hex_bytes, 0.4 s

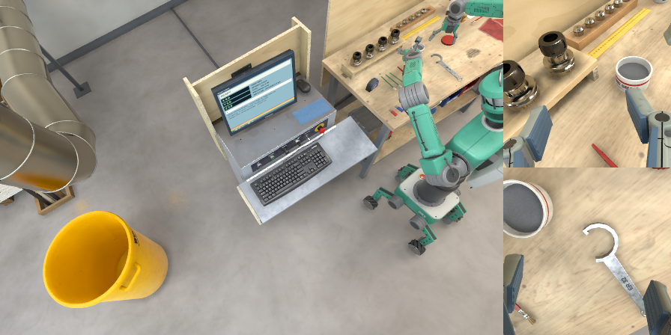R 900 1322 1358, 0 100 0, 94 0 -35, 103. L 697 1300 1296, 19 48 86, 98 -6 -18, 70. Base. Camera 1545, -13 89 43, 99 14 0

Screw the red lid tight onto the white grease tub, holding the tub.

8AA7C88987F380C7AE1CC7E57947E5ACA7D771B232800800800
